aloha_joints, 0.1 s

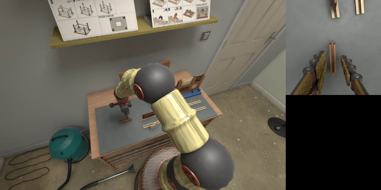R joints -14 2 54 89 -2 36 115, 508 116 110, -1 -2 -100, -99 16 0, 33. Torso joints 256. Camera 48 166 940, 57 -22 -79, -36 -93 0
[-0.246, 0.035, 0.937, 1.552, -0.031, 0.627, 1.999, 0.25, 0.256]

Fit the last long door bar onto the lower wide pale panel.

[-0.271, 0.076, 0.947, 1.523, -0.009, 0.595, 2.015, 0.25, 0.256]
